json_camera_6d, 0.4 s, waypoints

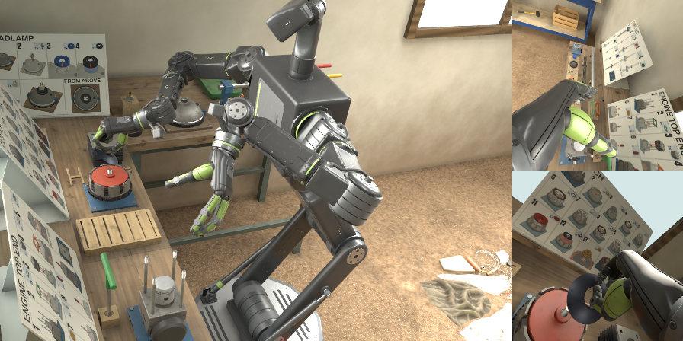R -465 -58 1778, -56 73 38, -78 -33 -53, 0, tips 17 37 107, 20 48 106, 7 45 65, -10 42 58, -22 41 53. L -146 72 1191, -81 58 5, -50 -75 43, 96, tips 15 12 123, 21 -106 124, 4 -106 125, -13 -107 122, -28 -104 102. Base. Camera 1186, 14 -81 -57
{"right": {"position": [-0.465, -0.058, 1.778], "rotation": [0.268, 0.597, -0.756, -0.781, -0.325, -0.533], "gripper": 0.000, "thumb": [0.017, 0.037, 0.107], "index": [0.020, 0.048, 0.106], "middle": [0.007, 0.045, 0.065], "ring": [-0.010, 0.042, 0.058], "little": [-0.022, 0.041, 0.053]}, "left": {"position": [-0.146, 0.072, 1.191], "rotation": [-0.288, -0.328, -0.900, -0.503, -0.747, 0.434], "gripper": 0.096, "thumb": [0.015, 0.012, 0.123], "index": [0.021, -0.106, 0.124], "middle": [0.004, -0.106, 0.125], "ring": [-0.013, -0.107, 0.122], "little": [-0.028, -0.104, 0.102]}, "base": [0.000, 0.000, 0.000]}

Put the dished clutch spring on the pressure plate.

{"right": {"position": [-0.453, -0.037, 1.776], "rotation": [0.382, 0.584, -0.717, -0.748, -0.261, -0.611], "gripper": 0.000, "thumb": [0.018, 0.042, 0.105], "index": [0.021, 0.045, 0.105], "middle": [0.007, 0.045, 0.065], "ring": [-0.010, 0.042, 0.058], "little": [-0.021, 0.041, 0.053]}, "left": {"position": [-0.146, 0.072, 1.191], "rotation": [-0.288, -0.328, -0.900, -0.503, -0.747, 0.434], "gripper": 0.096, "thumb": [0.015, 0.012, 0.123], "index": [0.021, -0.106, 0.124], "middle": [0.004, -0.106, 0.125], "ring": [-0.013, -0.107, 0.122], "little": [-0.028, -0.104, 0.102]}, "base": [0.000, 0.000, 0.000]}
